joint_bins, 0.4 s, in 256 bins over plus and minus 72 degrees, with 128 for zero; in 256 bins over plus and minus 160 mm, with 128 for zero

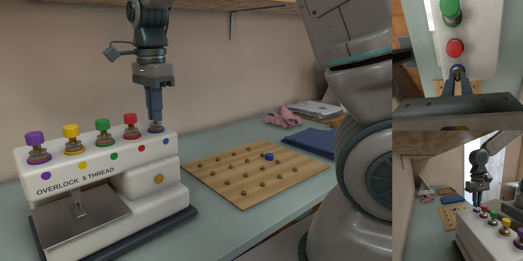R joints -32 19 -26 108 11 56 86, 511 83 243, 0 0 -100, 100 9 0, 13. Torso joints 537. Base. Camera -44 329 418, 79 -51 -34, -55 -83 -2

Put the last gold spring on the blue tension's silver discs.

128 129 128 129 128 127 128 16 128 128 128 128
